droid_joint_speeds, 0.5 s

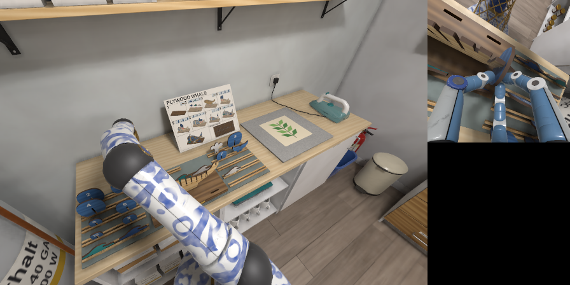R joints -35 51 -36 74 28 96 -93, 478 143 123, -52 0 -85, 0 100 0, 12, tips 0 -16 145, 10 9 145, -9 8 144. Torso joints 520. Base. Camera 12 110 730, 64 -36 -68, -50 -87 0

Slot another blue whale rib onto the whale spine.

[0.00, -0.01, 0.00, -0.01, -0.01, 0.02, 0.00, 0.84, 0.000, 0.000, 0.002, 0.005, 0.000, 0.001, -0.006, 0.001, 0.003, 0.000, 0.000, 0.000, 0.000]
